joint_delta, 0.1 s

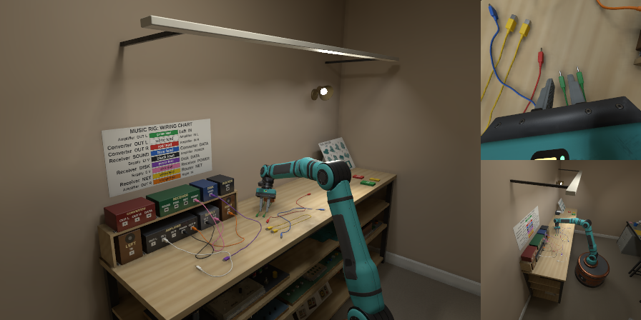R joints 30 21 87 21 96 41, 715 -280 43, -15 50 -85, 96 29 0, 27. Camera -100 1122 733, 55 -80 -24, -82 -57 -1

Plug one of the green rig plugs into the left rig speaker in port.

R499505511496489487501
